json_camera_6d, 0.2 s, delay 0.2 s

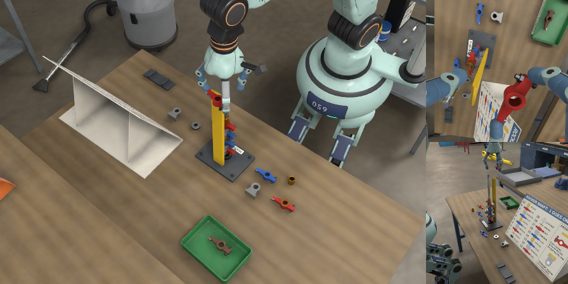R 27 -119 1052, 2 60 80, -84 44 -31, 80, tips 0 -47 147, 42 23 147, -43 24 147. Base. Camera 1171, -2 -59 -80
{"arm": {"position": [0.027, -0.119, 1.052], "rotation": [0.539, 0.665, -0.517, -0.842, 0.441, -0.310], "gripper": 0.080, "thumb": [0.000, -0.047, 0.147], "index": [0.042, 0.023, 0.147], "middle": [-0.043, 0.024, 0.147]}, "base": [0.000, 0.000, 0.000]}

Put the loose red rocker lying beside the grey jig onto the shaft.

{"arm": {"position": [0.039, -0.188, 1.088], "rotation": [0.734, 0.537, -0.416, -0.679, 0.601, -0.422], "gripper": 0.065, "thumb": [0.000, -0.047, 0.147], "index": [0.026, 0.021, 0.145], "middle": [-0.025, 0.021, 0.144]}, "base": [0.000, 0.000, 0.000]}
